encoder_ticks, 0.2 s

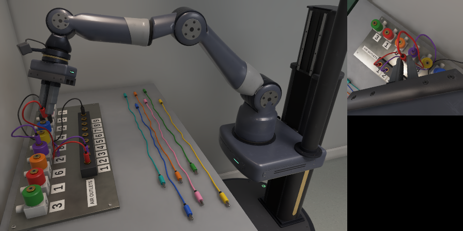R joints 4 54 28 23 80 -57, 745 44 170, 32 36 -87, 80 -60 4, 11. Torso joints 354. Base. Camera 625 751 498, -27 -84 -48, -95 31 0
2089,2661,2364,2309,2962,1394,11,354,0,0,2048

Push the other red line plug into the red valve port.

2036,2655,2410,2344,2873,1430,0,354,0,0,2048
